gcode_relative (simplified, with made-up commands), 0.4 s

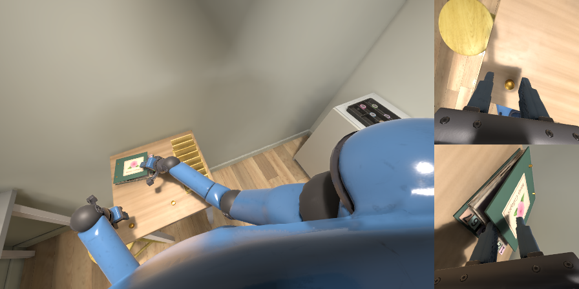R 579 189 854, 51 64 -58, 22 55 80, 32. L 350 317 874, 15 4 -99, 20 -98 -1, 42. Base. Camera 96 -26 1620, 52 -20 -83, -36 -93 0

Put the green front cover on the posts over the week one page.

T1 G91 G1 X2.5 Y-3.3 Z-4.4 A-10.0 B13.1 C7.7 S31.6
T2 G91 G1 X-18.7 Y-14.0 Z-35.5 A-1.6 B6.7 C-1.3 S41.7
